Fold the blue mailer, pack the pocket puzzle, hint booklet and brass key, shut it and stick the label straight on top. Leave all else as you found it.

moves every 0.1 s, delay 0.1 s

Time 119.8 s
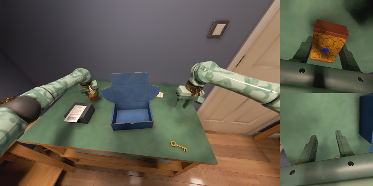C542 R552602327485599499401485493040e613550279 L407619374488596525410501456055e401556290

L500462499
L499478499
hold
hold
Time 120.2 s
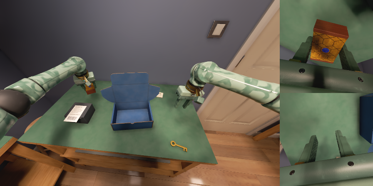C542 R552602327485599499401485493040e613550279 L406607374488596525410501456055e399552290

hold
L501499499500500501500
L501499498
L505495484500502500500
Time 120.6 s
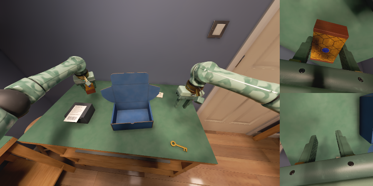C542 R552602327485599499401485493040e613550279 L407607374487596525410500456055e400552290

L510491464500504500500
L513488450500505500500
L515488447499506499500
L517489449498506499500
